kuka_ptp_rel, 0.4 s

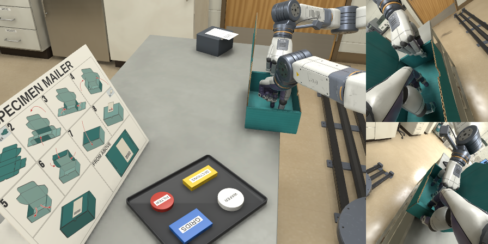R joints 64 29 -59 88 91 -78 -43, 542 -47 826, 1 0 -100, -6 100 0, 0, tips 15 39 124, 16 61 124, 6 46 61, -11 43 56, -22 42 51. L joints 89 42 -102 99 96 -41 -15, 545 82 798, 1 0 -100, -38 93 -1, 26, tips 15 -18 125, 15 -74 126, 6 -44 74, -10 -40 66, -22 -40 59. Torso joints 569. Base. Camera 564 1030 1374, 23 -79 -57, -96 -28 0

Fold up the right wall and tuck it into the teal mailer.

R: PTP_REL {A1 0.36, A2 0.04, A3 0.23, A4 0.21, A5 0.21, A6 -0.40, A7 0.35}
R: GRIP(6.6)
R: SET_thumb({thumb_x -0.2, thumb_y -8.2, thumb_z 0.7})
R: SET_index({index_x -0.1, index_y 3.1, index_z 0.3})
R: SET_middle({middle_x 0.0, middle_y -0.4, middle_z 2.0})
R: SET_ring({ring_x 0.1, ring_y -0.1, ring_z 1.7})
L: PTP_REL {A1 -0.01, A2 -0.02, A3 -0.02, A4 0.00, A5 -0.05, A6 0.03, A7 0.03}
L: GRIP(23.1)
L: SET_thumb({thumb_x 0.5, thumb_y -1.5, thumb_z 0.2})
